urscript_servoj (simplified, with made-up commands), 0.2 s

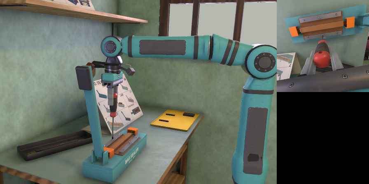R joints -28 -5 97 0 88 6, 540 257 1042, 0 0 -100, -37 93 0, 31. Camera -184 1004 1305, 61 -77 -21, -78 -63 3
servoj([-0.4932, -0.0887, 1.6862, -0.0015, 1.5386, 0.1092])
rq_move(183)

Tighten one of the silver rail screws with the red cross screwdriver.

servoj([-0.4930, -0.0886, 1.6918, -0.0033, 1.5351, 0.6936])
rq_move(205)
